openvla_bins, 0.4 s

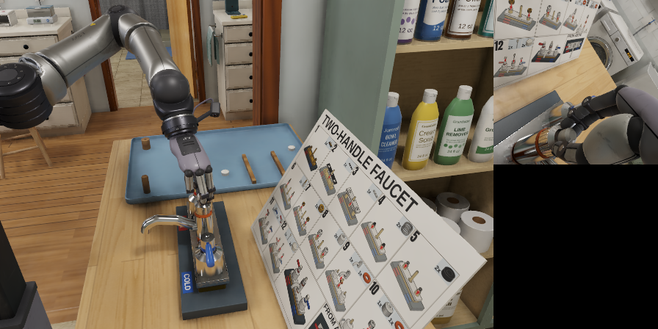R -82 57 727, 2 88 48, 42 43 -80, 13, tips 13 27 105, 20 52 105, 6 53 105, -8 36 48. Base. Camera 1438, -1 -86 -50

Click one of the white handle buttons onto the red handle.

127 115 120 128 127 128 76 128 124 128 128 131 128 128 131 128 128 127 131 128 128 128
